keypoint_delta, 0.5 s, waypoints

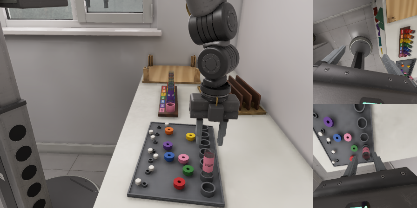R 137 345 518, 0 100 -1, 100 0 -6, 44. L -296 55 1278, 0 100 0, 85 0 -52, 110. Camera 473, 0 42 91, 100 0 0

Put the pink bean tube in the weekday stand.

R502510488500499500500499499 L500500500
